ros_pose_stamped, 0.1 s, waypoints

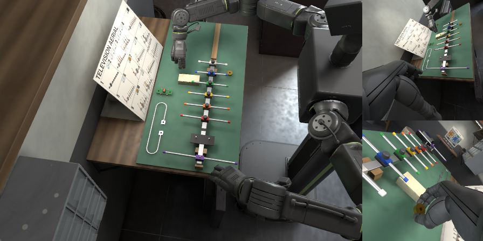R 579 -190 59, 0 0 -100, -9 100 0, 16, tips 13 25 104, 20 55 105, 6 54 105, -8 34 51, -18 33 46. L 345 418 302, 0 0 -100, -70 72 0, 81, tips 13 10 103, 18 -89 104, 3 -90 105, -11 -90 102, -24 -88 86. Base. Camera 419 700 1122, 10 -49 -87, -99 -16 -2
right_pose: {position: {x: 0.5791, y: -0.1901, z: 0.0589}, orientation: {x: -0.044, y: 0.999, z: 0.000, w: 0.001}}
right_gripper: {position: 0.0165}
right_thumb: {thumb_x: 0.0130, thumb_y: 0.0254, thumb_z: 0.1038}
right_index: {index_x: 0.0199, index_y: 0.0549, index_z: 0.1049}
right_middle: {middle_x: 0.0056, middle_y: 0.0540, middle_z: 0.1049}
right_ring: {ring_x: -0.0085, ring_y: 0.0341, ring_z: 0.0508}
right_little: {little_x: -0.0176, little_y: 0.0334, little_z: 0.0463}
left_pose: {position: {x: 0.3446, y: 0.4181, z: 0.3022}, orientation: {x: 0.375, y: -0.927, z: -0.001, w: 0.001}}
left_gripper: {position: 0.0806}
left_thumb: {thumb_x: 0.0127, thumb_y: 0.0104, thumb_z: 0.1033}
left_index: {index_x: 0.0177, index_y: -0.0890, index_z: 0.1042}
left_middle: {middle_x: 0.0033, middle_y: -0.0895, middle_z: 0.1052}
left_ring: {ring_x: -0.0105, ring_y: -0.0901, ring_z: 0.1021}
left_little: {little_x: -0.0236, little_y: -0.0879, little_z: 0.0857}
base: {forward: 0.0000, left: 0.0000, turn_left: 0.000}

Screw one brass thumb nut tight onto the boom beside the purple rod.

right_pose: {position: {x: 0.5568, y: -0.1181, z: 0.0886}, orientation: {x: -0.035, y: 0.999, z: 0.001, w: 0.000}}
right_gripper: {position: 0.0022}
right_thumb: {thumb_x: 0.0150, thumb_y: 0.0472, thumb_z: 0.0947}
right_index: {index_x: 0.0180, index_y: 0.0430, index_z: 0.1009}
right_middle: {middle_x: 0.0044, middle_y: 0.0430, middle_z: 0.0999}
right_ring: {ring_x: -0.0084, ring_y: 0.0351, ring_z: 0.0482}
right_little: {little_x: -0.0178, little_y: 0.0344, little_z: 0.0436}
left_pose: {position: {x: 0.3445, y: 0.4191, z: 0.3019}, orientation: {x: 0.375, y: -0.927, z: -0.001, w: 0.001}}
base: {forward: 0.0006, left: -0.0004, turn_left: 0.000}
